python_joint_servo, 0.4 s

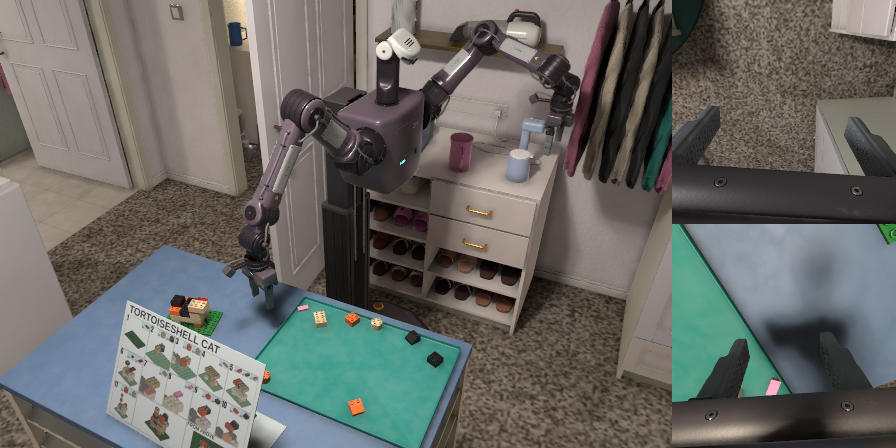R joints 2 140 -102 113 6 28 8, -5 -596 944, 0 0 -100, -97 25 0, 62. L joints -30 147 32 89 -78 47 126, 492 322 1168, 0 0 -100, 0 100 0, 110. Torso joints 738. Base. Camera 882 -1459 2036, -48 67 -57, 82 57 -3
right.servo_j([0.039, 2.441, -1.781, 1.973, 0.097, 0.483, 0.133])
right.gripper.move(0.062)
left.servo_j([-0.516, 2.571, 0.561, 1.557, -1.354, 0.823, 2.192])
left.gripper.move(0.110)
torso.move(0.738)
base.move(0.000, 0.000, 0.000)

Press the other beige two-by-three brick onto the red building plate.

right.servo_j([0.056, 2.487, -1.571, 2.153, -0.065, 0.343, 0.528])
